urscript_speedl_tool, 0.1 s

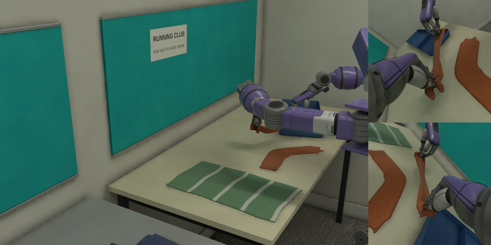R 577 685 1970, 0 100 0, -100 0 9, 0, tips 12 40 125, 21 49 125, 4 51 126, -13 47 122. L 347 685 1869, 0 100 0, -59 0 -80, 0, tips 16 -39 126, 23 -51 126, 4 -49 125, -12 -47 122. Base. Camera 823, -1 34 94, 100 2 0

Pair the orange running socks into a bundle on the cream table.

speedl(in_tool([0.000, 0.000, 0.000, 0.00, 0.00, 0.00]), a=5) # right
rq_move(254) # right
set_thumb([0.000, 0.000, 0.000]) # right
set_index([0.000, 0.000, 0.000]) # right
set_middle([0.000, 0.000, 0.000]) # right
set_ring([0.000, 0.000, 0.000]) # right
speedl(in_tool([0.000, 0.000, 0.000, 0.00, 0.00, 0.00]), a=5) # left
rq_move(255) # left
set_thumb([0.000, 0.000, 0.000]) # left
set_index([0.000, 0.000, 0.000]) # left
set_middle([0.000, 0.000, 0.000]) # left
set_ring([0.000, 0.000, 0.000]) # left
set_base([-0.034, -0.129, 0.43])
